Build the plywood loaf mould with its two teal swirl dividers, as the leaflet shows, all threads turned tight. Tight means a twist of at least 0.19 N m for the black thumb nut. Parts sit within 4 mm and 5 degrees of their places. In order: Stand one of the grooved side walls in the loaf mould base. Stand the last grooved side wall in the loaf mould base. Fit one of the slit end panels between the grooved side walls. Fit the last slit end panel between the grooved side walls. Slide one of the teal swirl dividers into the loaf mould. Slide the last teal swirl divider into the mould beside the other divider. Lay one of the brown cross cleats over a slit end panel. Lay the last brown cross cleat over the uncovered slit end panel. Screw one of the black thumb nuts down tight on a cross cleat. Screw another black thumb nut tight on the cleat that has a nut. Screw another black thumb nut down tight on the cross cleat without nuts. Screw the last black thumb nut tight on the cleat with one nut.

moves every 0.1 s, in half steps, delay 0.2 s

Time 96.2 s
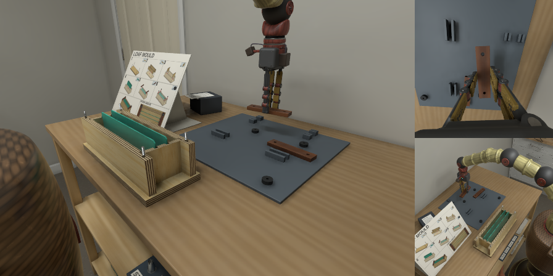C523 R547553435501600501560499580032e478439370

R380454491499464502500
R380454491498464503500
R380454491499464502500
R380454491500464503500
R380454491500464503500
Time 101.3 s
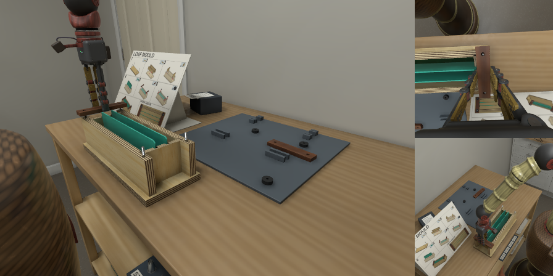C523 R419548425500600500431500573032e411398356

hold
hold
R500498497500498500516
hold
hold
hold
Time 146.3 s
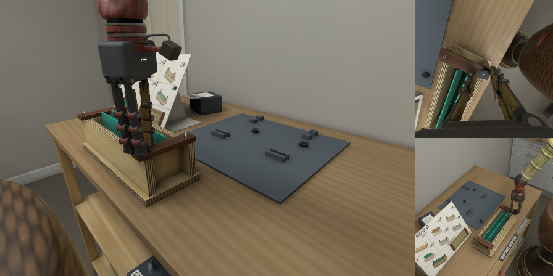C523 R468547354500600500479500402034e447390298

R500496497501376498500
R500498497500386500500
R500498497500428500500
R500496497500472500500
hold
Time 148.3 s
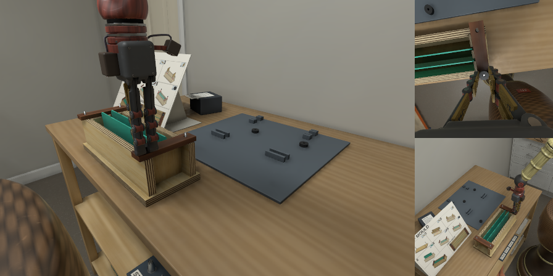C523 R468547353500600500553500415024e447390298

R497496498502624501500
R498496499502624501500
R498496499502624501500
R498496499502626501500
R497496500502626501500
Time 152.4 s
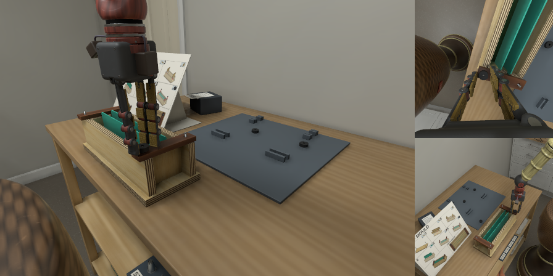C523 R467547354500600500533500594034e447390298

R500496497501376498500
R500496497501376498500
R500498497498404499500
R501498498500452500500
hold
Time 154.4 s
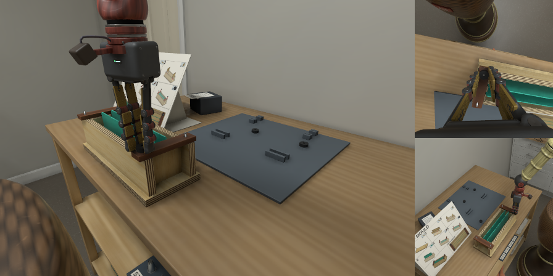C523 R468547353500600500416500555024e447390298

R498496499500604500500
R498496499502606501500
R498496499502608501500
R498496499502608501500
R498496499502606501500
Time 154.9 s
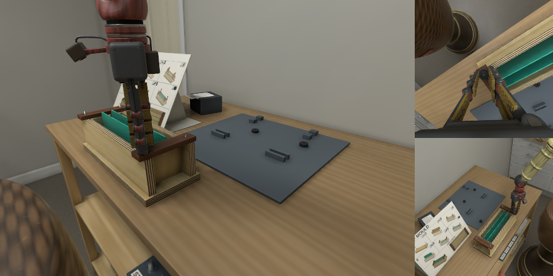C523 R468547353500600500486500599024e447390298

R498496499502606501500
R498496499502608501500
R498496499502608501500
R498496499502608501500
R500496500500586500500
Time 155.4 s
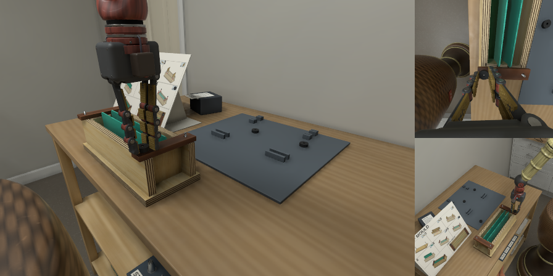C523 R468547353500600500573500568024e447390298

R500496500500544500500
hold
hold
R500496497503530500500
R500496497503552500500
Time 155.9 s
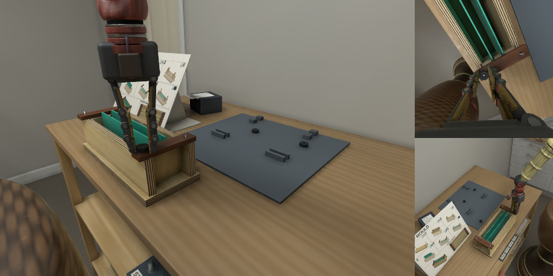C523 R467547354500600499596500527024e448390298

R500496497500540500500
hold
R500496497500504500500
hold
R500496497500500500518
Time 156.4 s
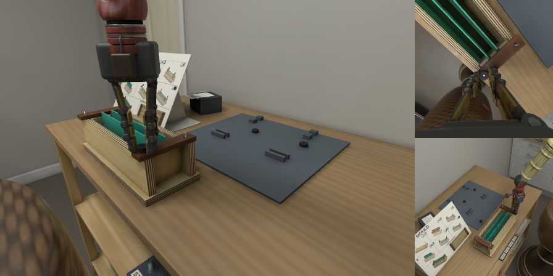C523 R468547354500600500600500502024e447390298

hold
hold
hold
hold
hold
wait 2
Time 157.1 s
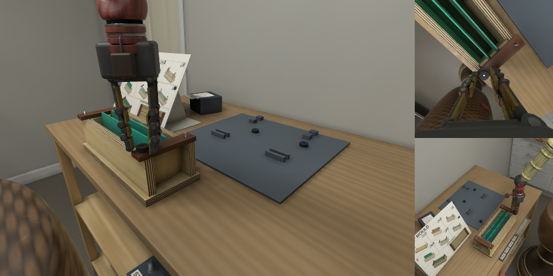C523 R467547354500600500600500502039e447390298

R500494497
R500476497
R502456497
R515454503502490501500
R531464512500480500500
R555482530500464500500
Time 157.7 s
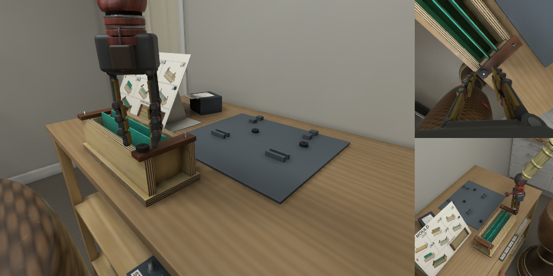C523 R468543354500600500600500502042e446388295

R575498543500450500500
R589508548500440500500
R595508550500436497500
R595508550500434497500
R595512550501434498500
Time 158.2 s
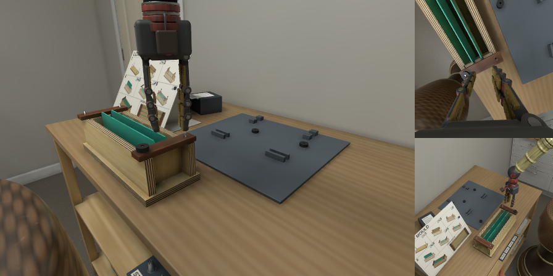C523 R483539362499600500593501537042e453390301

R597518551501434498500
R597522551502434497500
R595524553502434497500
R594526551501436498500
R595526553501436498500
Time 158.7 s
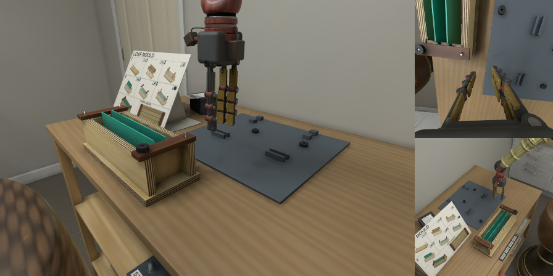C523 R509544376499600499555501583042e468400315

R595524553502434497500
R595524553502434497500
R595524553502434497500
R595524553501434498500
R595524553501434498500
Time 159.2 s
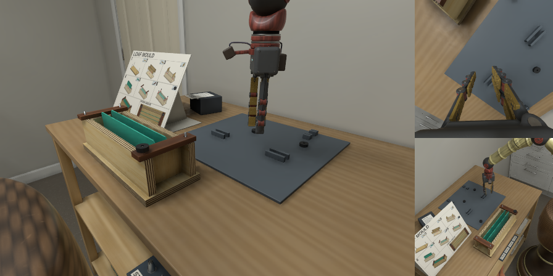C523 R535552391499600499499501600042e484414327

R597524551502434497500
R592524550502436497500
R580520544501444498500
R566516536501454498500
R545510526502468497500
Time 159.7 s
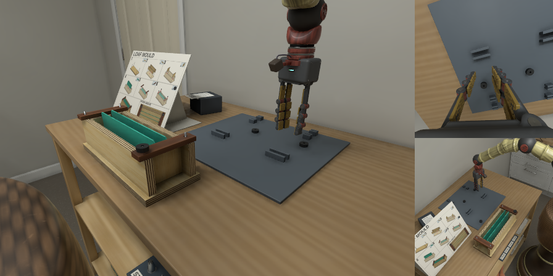C523 R560560405499600499443500582042e500435337

R528504516502480497500
R515498506503488500500
R509498502503492500500
hold
hold
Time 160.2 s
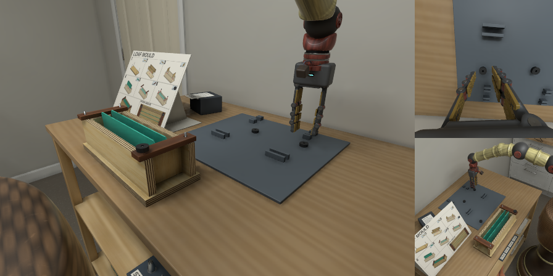C523 R572563411499600500423500563042e506448341

hold
hold
R501514496
R502530497
R501544496
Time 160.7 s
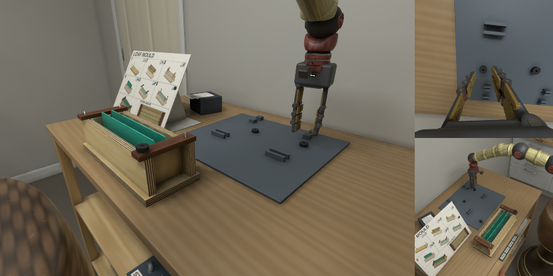C523 R573564412500600501422500562042e506448341

R501542498500500500500
R500532497
R500518497
hold
hold
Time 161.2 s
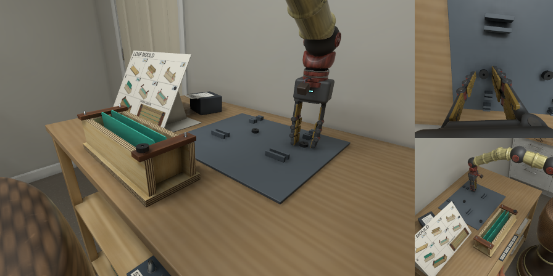C523 R573574412500600500422500562042e508456342

hold
hold
R500498497500500500460
R500498497500500500460
R498496496500500500460
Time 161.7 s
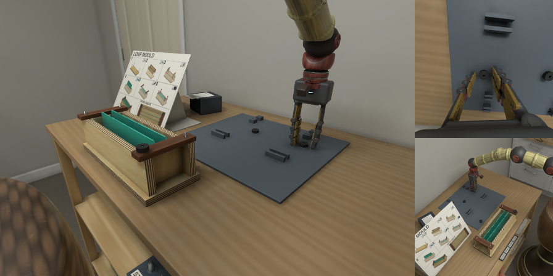C523 R573575412500600500422500562042e508456343

hold
hold
R500496497500500500460
hold
hold
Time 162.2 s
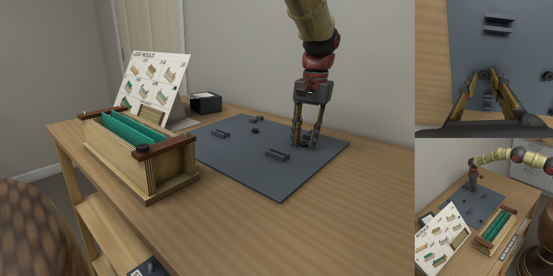C523 R573575412500600500422500562031e508456343

hold
hold
hold
hold
R498474496
R498450496
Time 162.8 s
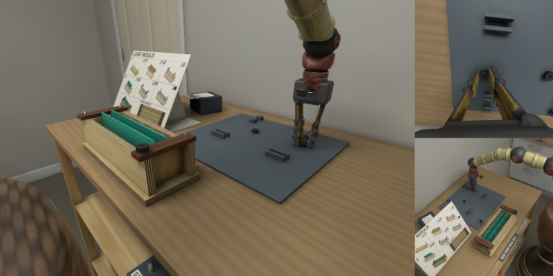C523 R573575412500600500422500562024e508456343

R496424495500498500500
R490418490500494500500
R472432484500480500500
R453458476500466500500
R432474468499452502500
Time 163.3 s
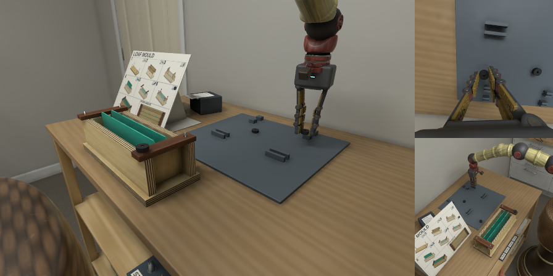C523 R572562411500600500420500561024e506447340

R420474461499442502500
R412474458499438502500
R410476457500436500500
R412476458499436502500
R412476458497436500500
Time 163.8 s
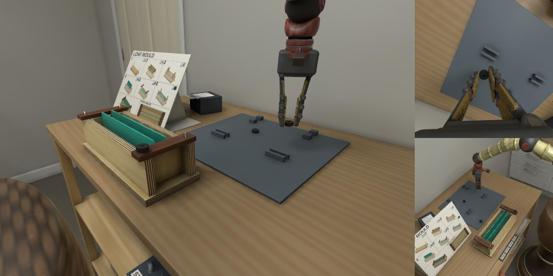C523 R554554404500600500402500521024e495428334

R414476459497436500500
R414476459499436502500
R413476456499436502500
R413476456499436502500
R412476458499436502500
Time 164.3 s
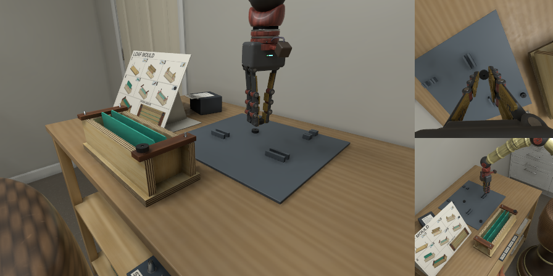C523 R531549393501600500407501463024e481412327

R414476459499436502500
R414476459499436502500
R414476459499436502500
R412480458499436502500
R414486459499438502500
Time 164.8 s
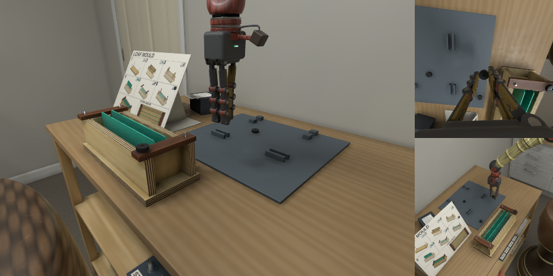C523 R508543383501600500444501417024e467401317

R424492464499446502500
R438498469499454502500
R458502476499466502500
R472502484500478503500
R484498491502488501500
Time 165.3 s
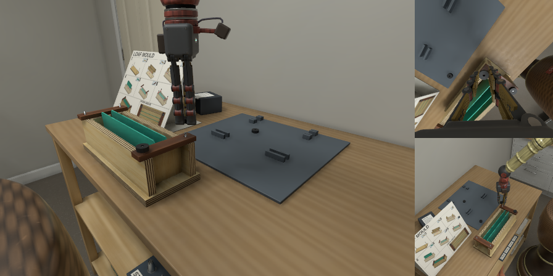C523 R487540374501600500493500400024e456394308

R489498492500494500500
hold
hold
hold
hold
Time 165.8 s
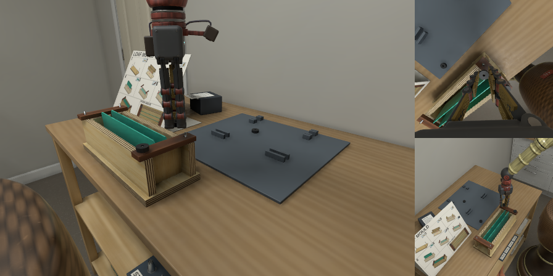C523 R482541372500600500505500400024e454393307

R511502498500494500500
R523506499500490500500
R526508499500492500500
R518506499501494498500
R508504496
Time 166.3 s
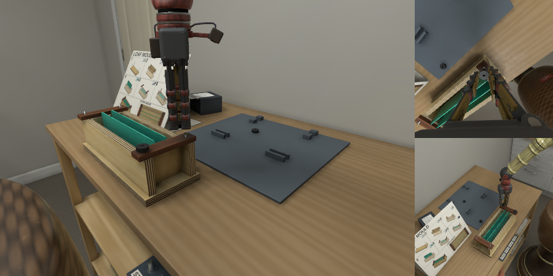C523 R485542372500600499509499400024e455394308

R501504496500496500500
R500504497500486500500
R500506497500468500500
R500506497500444500500
R500504497502424501500
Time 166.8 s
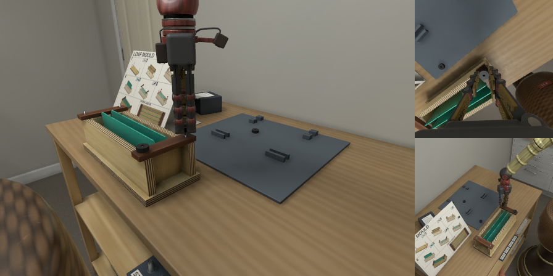C523 R487544372500600500518500402024e457395310

R500502497502408501500
R501500496500406500500
R501498496500438500500
hold
hold
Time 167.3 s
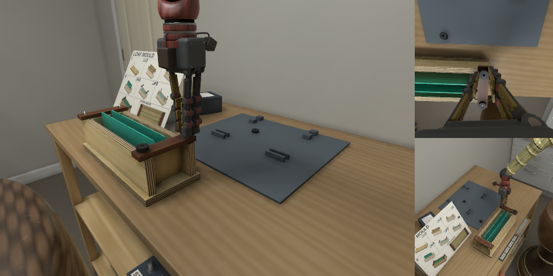C523 R487546372500600500579500438024e457396310

R500496497501500498500
hold
hold
R500500497
R500504497500508500500
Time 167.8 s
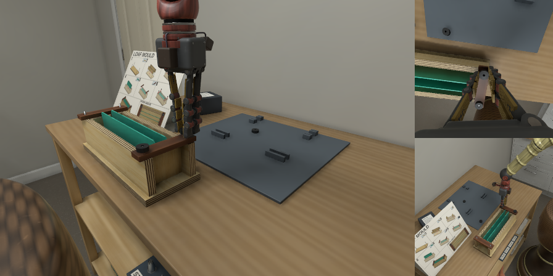C523 R487546372500600500581500441024e457396310

R500504497500550500500
R501502498500596500500
R500502500500620500500
R500502500502624501500
R500502500502624501500
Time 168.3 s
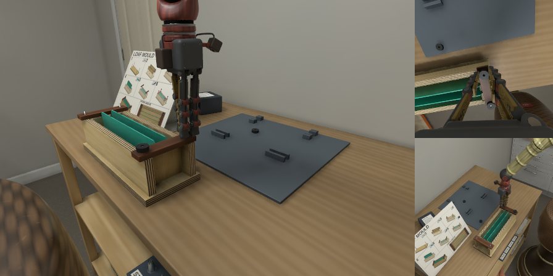C523 R487547372500600500547500412024e457396311

R500502500502624501500
R500502500502624501500
R500502500502626501500
R501502498502626501500
R501502498502624501500
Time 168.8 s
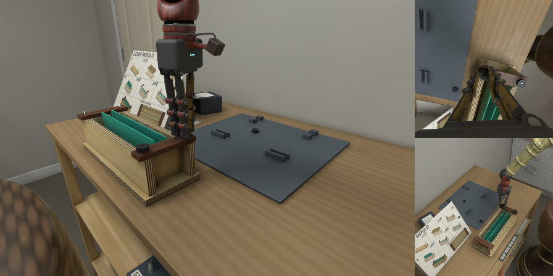C523 R487547372500600500441500419024e458396311

R501502498502624501500
R501502498502626501500
R501502498502626501500
R501502498500624500500
R501502498500624500500
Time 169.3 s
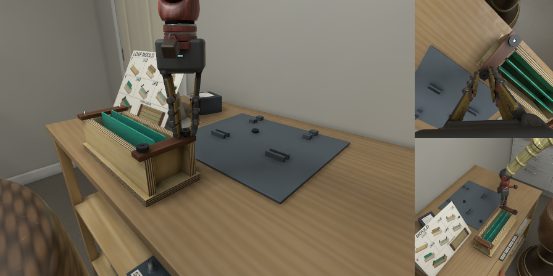C523 R487547372500600500402500519024e458396311

R501502498503626500500
R501502498503626500500
R501502498503624500500
R501502498500624500500
R501502498500626500500
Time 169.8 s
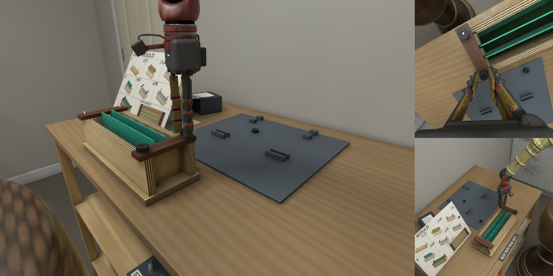C523 R487547372500600500474500597024e458396311

R501502498503626500500
R500502497503626500500
R500502497501624498500
R500502497500624500500
R500502497500626500500
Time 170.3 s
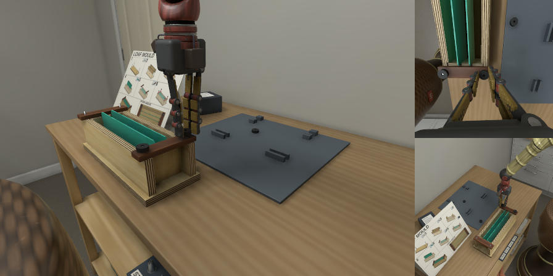C523 R487547372500600500576500565024e458396311

R500502497501618498500
R500502497501574498500
R500500497500530500500
hold
hold
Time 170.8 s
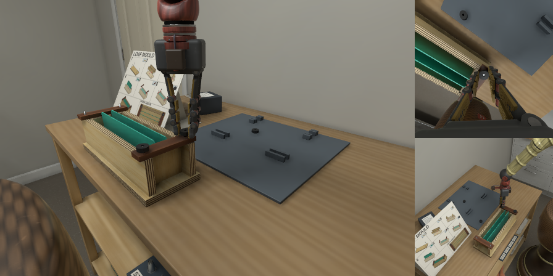C523 R487547372500600500598500482024e458396311

R500500497501500498510
hold
hold
hold
hold
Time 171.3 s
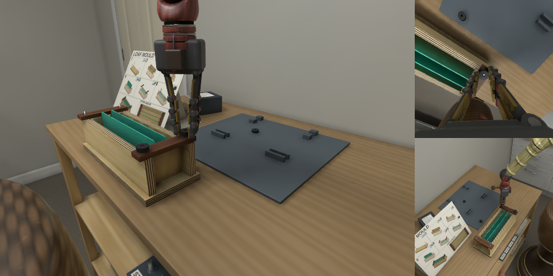C523 R487547372500600500598500481026e458396311

R501496496
R501496496502492501500
R500496497500450500500
R500496497500406500500
R500496497500382500500
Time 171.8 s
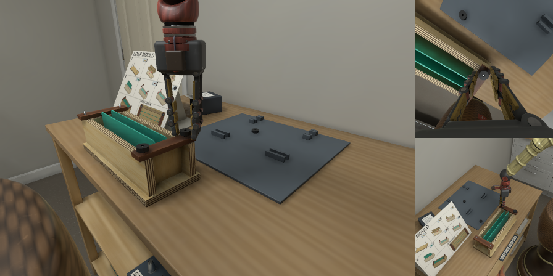C523 R487547372500600500599500487034e458396311

R500496497500378500500
R500496497500376500500
R500496497500376500500
R500496497500378500500
R500496497500378500500
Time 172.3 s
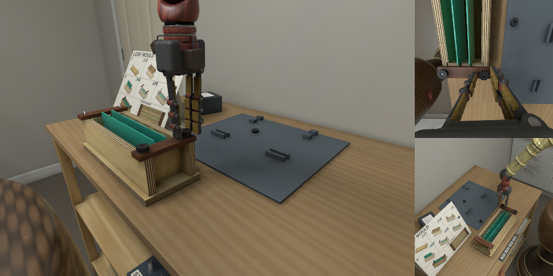C523 R487547372500600500559500581034e458396311

R500496497500378500500
R501498498500378500500
R501498498501378498500
R500496497501376498500
R498494496500376500500
